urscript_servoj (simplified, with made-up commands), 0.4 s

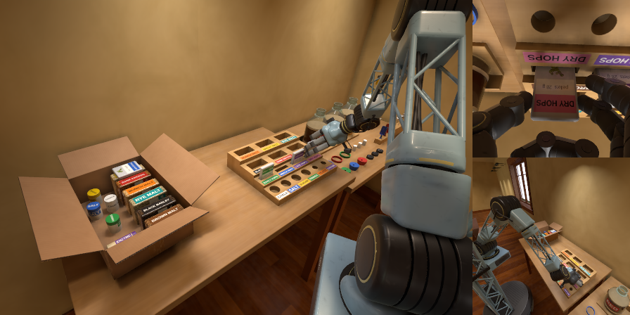R joints 82 43 -3 102 76 38 149, 283 -751 102, 60 -29 -75, 46 89 2, 57, tips 0 -36 176, 30 52 178, 0 44 179, -30 -25 119. Torso joints 504. Base. Camera 231 338 667, 32 -78 -54, -91 -40 5
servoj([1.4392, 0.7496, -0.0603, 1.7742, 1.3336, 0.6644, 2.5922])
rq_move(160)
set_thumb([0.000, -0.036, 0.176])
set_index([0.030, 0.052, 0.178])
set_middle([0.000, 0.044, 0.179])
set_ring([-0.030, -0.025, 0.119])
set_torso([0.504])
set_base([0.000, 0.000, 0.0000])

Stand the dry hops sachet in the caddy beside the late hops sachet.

servoj([1.4475, 0.7732, -0.0489, 1.7764, 1.3628, 0.6523, 2.5514])
rq_move(185)
set_thumb([0.000, -0.030, 0.175])
set_index([0.030, 0.053, 0.178])
set_middle([0.000, 0.034, 0.177])
set_base([0.000, 0.000, 0.0003])
